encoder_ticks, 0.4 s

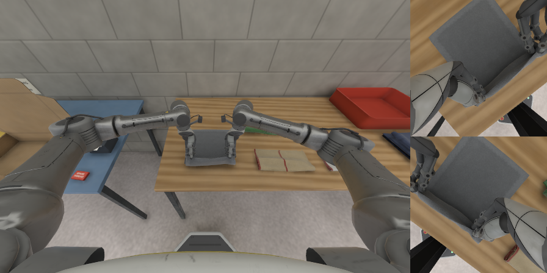R joints 54 43 -60 105 83 -91 64, 512 -121 69, -78 6 -62, 62 13 -77, 0, tips 17 44 135, 26 59 137, 7 58 135, -11 51 132. L joints 62 40 -70 103 86 -84 69, 510 66 69, -78 -6 -63, -63 13 77, 0, tips 17 -41 135, 24 -53 135, 6 -55 137, -11 -52 132. Torso joints 748. Base. Head 0 49. Camera 135 0 644, 66 0 -75, 0 -100 0
2660,2538,1363,3239,2997,1015,2778,0,17,44,135,26,59,137,7,58,135,-11,51,132,2749,2499,1255,3224,3030,1092,2837,0,17,-41,135,24,-53,135,6,-55,137,-11,-52,132,748,0,0,2048,2049,2601

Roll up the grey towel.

2671,2511,1356,3166,3004,1012,2738,0,22,82,116,20,34,126,6,49,130,-11,52,131,2760,2473,1247,3144,3051,1094,2786,0,19,-60,128,22,-43,130,6,-47,133,-11,-52,132,748,0,0,2048,2048,2601
